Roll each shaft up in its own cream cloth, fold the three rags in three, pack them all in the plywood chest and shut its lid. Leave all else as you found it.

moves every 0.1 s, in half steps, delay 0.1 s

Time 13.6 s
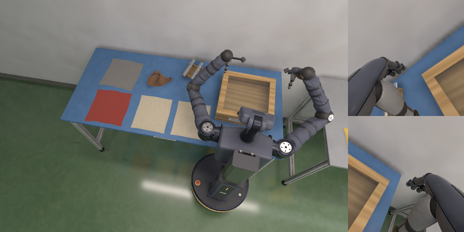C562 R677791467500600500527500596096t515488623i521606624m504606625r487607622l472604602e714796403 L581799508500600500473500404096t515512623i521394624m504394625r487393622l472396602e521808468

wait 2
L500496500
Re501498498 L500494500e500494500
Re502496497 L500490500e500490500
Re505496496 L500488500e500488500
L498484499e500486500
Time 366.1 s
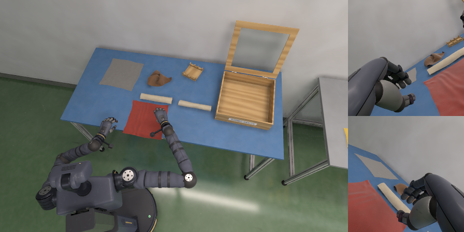C562 R465836423478582553476443578022t515529624i521565625m504566625r488566622l472568609e511809301 L393836411530576558475564428018t515470625i521436625m504436626r487436622l473434609e304856361

L497500500 B489500435
R497498500 B490500439
B491500444
B492500449
B493500454
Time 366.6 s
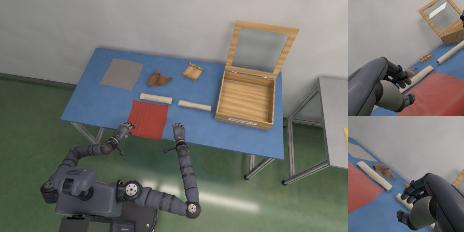C562 R494835395490582557494443582022t515529624i521565625m504566625r488566622l472568609e511809266 L421836399542576550459564435018t515470625i521437625m504436626r487436622l473434609e322856370

R499500502 L499500502 B494500460
B495500467
R499500502 B495500473
L496500502 B496500480
R497500500 B497500486
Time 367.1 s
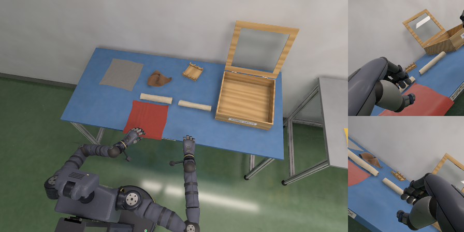C562 R508836376498582558504443582022t515529624i521565625m504566625r488566622l472568609e509809248 L436836390548576544451564441018t515470625i521437625m504436626r487436622l473434609e333856373

R498500503 B499500492
hold
hold
hold
hold
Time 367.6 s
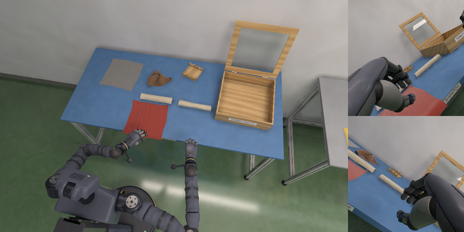C562 R509836373499582558506443582022t515529624i521565625m504566625r488566622l472568609e508809246 L438836388549576543450564442018t515470625i521436625m504436626r487436622l473434609e334856373

hold
hold
R478514506506500499500t500497500i500503500m500503500r500503500l500502500 L481514505504494498500t500501500i500499500m500499500r500498500l500499500
R456528511510502497500t500489500i500511500m500511500r500511500l500511500 L463528509508490496500t500510500i500491500m500491500r500490500l500491500
R443534514511500499500t500483500i500516500m500516500r500512500l500515500e499556507 L453534512508488496500t500518500i500482500m500482500r501486500l500485500
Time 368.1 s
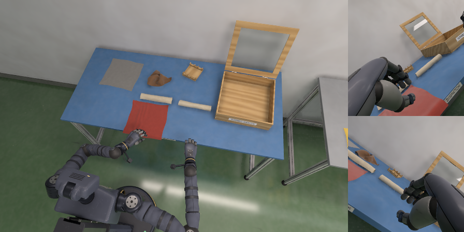C562 R508837374499581559506441581023t515528624i521566625m504566625r488566622l472569609e508810246 L436837388548575544451565442018t515470625i521436625m504436626r487436622l473434609e333857373

R441534517514500498500r500512500l501513500e500566513 L452534513510488497500t500517500i500483500m500485500l500486500
R441538517512502497500t500492500r500508500e499566517 L453538514511486496500m500490500r500489500l500491500
R439542516512502497500e498562519 L451540515511486496500l500495500
R444534517514500498500l500501500e498552519 L455536513510488497500
R455528513510500497500e504522521 L463528512507490498500
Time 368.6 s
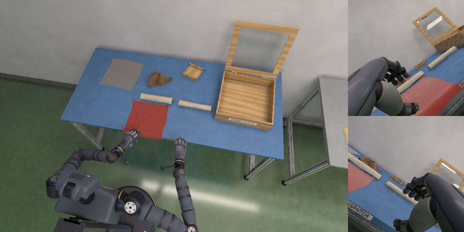C562 R490848379501572569506431572055t515511624i521582625m504582625r487582622l473584609e508829251 L421848392544568558462573443055t515488625i521418625m504418626r487418622l472416610e316866365

R464526510507502498500e518478526 L471522508507492498500
R467524510507500498500e528442539 L471522508507492498500
R456528511510500497500e534424570 L464528510507488498500
R442534516514500498500 L455536513508486496500
R434538520516500499500 L449540516511486496500
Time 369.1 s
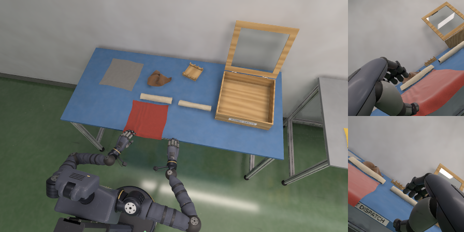C562 R479855382504566575505425566056t515511624i521582625m504582625r487583622l473585609e515815267 L412854395540563567469578445056t515489625i521418625m504418626r487417622l473415610e307870359

R436538521514500498500e516466642 L449540516511486496500e451512469
R437540519514500498500e502500634 L451540515511486496500e455508470
R438540518514500498500e491528622 L451540515511486496500e458508470
R438540518514502495500e482550605 L451540515511486496500e462508471
R438538518512502497500e476564586 L451538515511486496500e466506471
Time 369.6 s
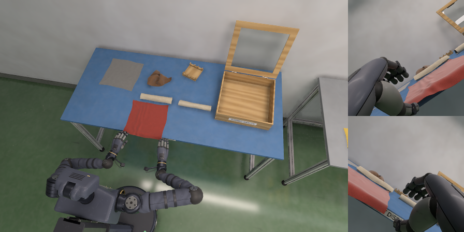C562 R461865387504555584504416555056t515511624i521582625m504582625r487583622l473585609e514816301 L397865400533554578479584450056t515489625i521418625m504418626r487417622l473415610e295873350

R459526511508502499500e481548551 L467526510507490498500e479502481
R485510503 L488510503
hold
hold
hold
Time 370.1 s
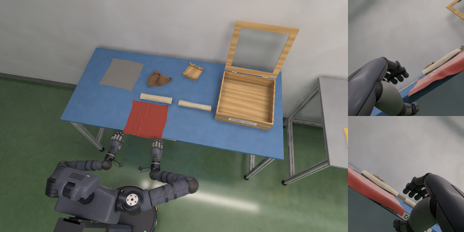C562 R454869389506550586504414550056t515511624i521582625m504582625r487583622l473585609e512822308 L392870401529550581483587453056t515489625i521418625m504418626r487417622l473415610e292873348

hold
R503508510t500506500i500495500m500495500r500495500l500494500e500510497 L504506511t500494500i500505500m500505500r500505500l500505500
R504514521l500490500e498518499 L508514519l500509500
R506516525i500495500r500495500l500496500e497518500 L509516525i500505500m500506500r500505500
R508516526t500504500i500495500m500495500r500495500l500496500e498516499 L510516526t500496499i500505500m500506499r500506500l500503499
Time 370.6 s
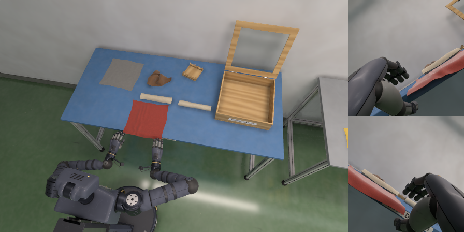C562 R455871392506550586503414550047t515516624i521578625m504578625r488578622l473578609e511825308 L393872404529550581483586453047t515484625i521422625m504422626r487421622l473422610e293873349

R506514525t500504500r500495500e495514506 L510512526t500496500i500505500m500504500l500501500
R505510526m500496500 L509508525t500497500i500501500m500501500
R505504529m500499500 L506504528t500492499i500503500m500502500l500501500
R507500531t500507499i500496500m500498500 L505502529t500498500i500501500m500501500
R508500529t500502500i500499500m500499500 L507500531t499500500
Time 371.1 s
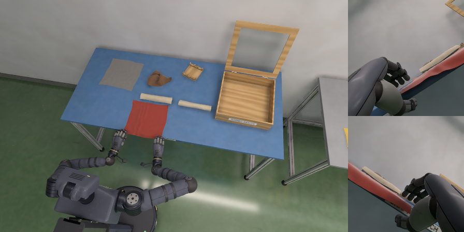C562 R456874398506550586503414550038t515520624i521573625m504573625r488573622l473576609e510827310 L395874411529550581483586453038t515479624i521426625m504427625r487426622l473424609e296873351

R505498526t500507499i500496500m500498500 L508500526
R503498515t500497501i500502500m500501500 L503498515t500502500
L501498506t500501500
hold
R500500500
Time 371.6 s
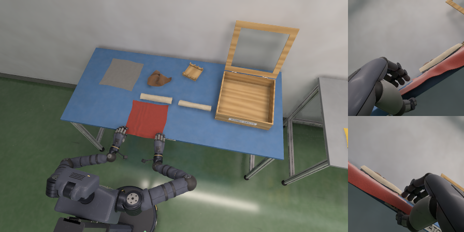C562 R457874404506551586503414550036t515522624i521573625m504573625r488573622l473576609e509827312 L396874416529550581483586453037t515479624i521427625m504428625r487426622l473425609e297872353

R500500500 L500498500
R500492500 L500492500
R500486500 L500486497
R500482500 L500484497e499492507
R498482499 L498484499e500492510
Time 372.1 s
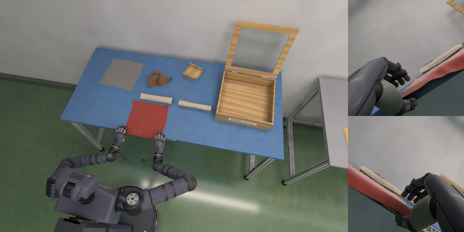C562 R457873404506550586503414550037t515521625i521573625m504573625r488573622l473576609e510827312 L396872416529550581483586453037t515479624i521427625m504428625r487426622l473425609e297872353

R498484499 L500484500
R498486499 L500484500
R501490498 L500488500
R501496498
hold
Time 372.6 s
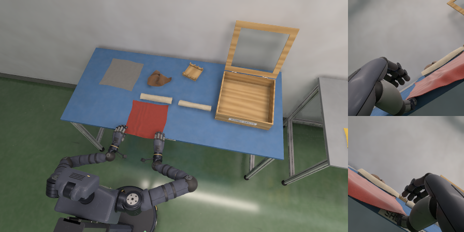C562 R457869404506550586503414550037t515521625i521573625m504573625r488573622l473576609e511825310 L396868416529550581483586453037t515479624i521427625m504428625r487426622l473425609e297871355

hold
Rt500505500i500496500m500496500r500495500l500496500 Lt500496500i500504500m500504500r500505499l500504500
Rt500506500r500494500 Lt500495500m500505500r500506499l500505500
Ri500496500m500496500r500494500l500496500 Li500505500m500505500r500506500l500505500
Rt500505500i500495500m500496500r500494500l500495500 Lt500496500i500505500m500505500r500505500l500505500
Rt500505500m500496500r500494500l500495500 Lt500496500m500505500r500505500l500505500
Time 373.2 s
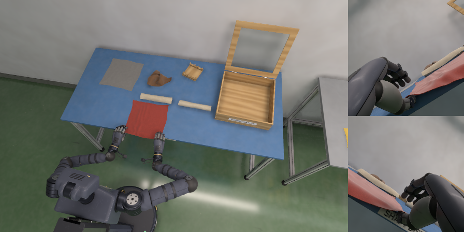C562 R457869404506550586503414550026t515527625i521568625m504569625r488566622l472571609e511825310 L396868416529550581483586453026t515474624i521433625m504433625r487433622l472431609e297871355

Ri500495500m500496500r500494500l500495500 Lt500496500i500505500m500505500r500505500l500505500
Rt500505500i500495500m500496500r500494500l500495500 Lt500495500i500505500m500505500r500505500l500505500
Rt500505500i500495500m500496500r500494500l500494500 Lt500495500i500505500m500505500r500505500l500505500
Rt500500499i500495500m500496500r500494500l500494500 Lt500494500i500505500m500505500r500505500l500505500
Rt500500499i500495500m500495500r500494500l500494500 Lt500493500i500505500m500506500r500505500l500505500
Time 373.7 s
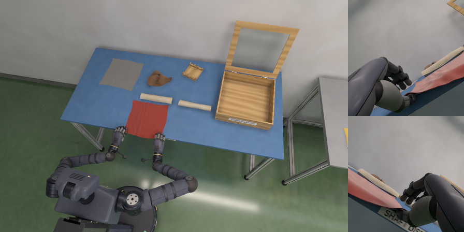C562 R457869403506551586503414550015t515531625i521560625m504562625r488557622l472562609e511825310 L396868416529550581483586453015t515471625i521440625m504441626r487441622l472439609e297871355

Ri500495500m500495500r500494500l500494500 Lt500492499i500505500m500506500r500505500l500505500
Ri500495500m500495500r500494499l500494500 Lt500491499i500505500m500506500r500505500l500505500
Rt500499500i500495500m500495500r500494499l500494500 Lt500490499i500505500m500506500r500505500l500505500
Ri500495500m500495500l501494500 Lt500490499i500505500m500506500r500505500l500505500
Ri500494499m500495500l501494500 Lt500488498i500506499m500505499r500505500l500505500
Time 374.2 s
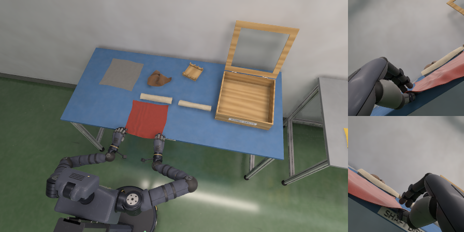C562 R457868403506550586503414550008t515530624i521553626m504555625r487548621l472553610e511825310 L396869415529551581483586452004t515468626i521447626m504450626r487449622l472446609e297871354

Ri500494499m500495500 Lt500491498i500506498r500504500l500505500
Ri500495499m500495500 Lt500488497i500502499r500503500
Rm500495500 Lt501484495i500502499m500502499
Rt500506499i499499499m500499499
Rt501513497i499496498m500498498 Lt501485496
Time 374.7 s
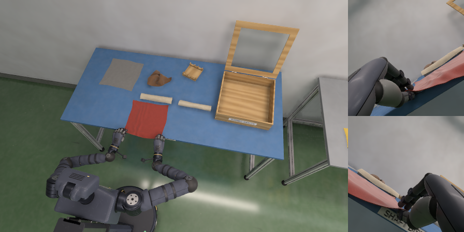C562 R457868403506550586503414550001t515531624i521546624m504548625r487547621l473549610e511825310 L396869415529551581483586452000t515465626i521451625m504454625r487453622l472451609e297871354

Rt501519495i499493497m500497498
Rt501519494
Rt501516496i499494498
R500500503t500509498i499497499m501500500
hold
Rt500508498i500495498m500499500
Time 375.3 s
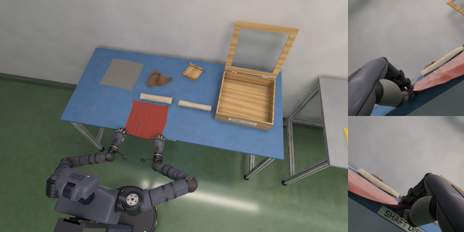C562 R457868403506550586503414550000t515535624i521548625m504547624r487547621l473548610e511825310 L396869415529551581483586452000t515465626i521451625m504454625r487453622l472451609e297871354

Rt501510498i500494498m500498500
R500502503t501510497
Rt500510497m500497499
R500502503t500511497
hold
hold
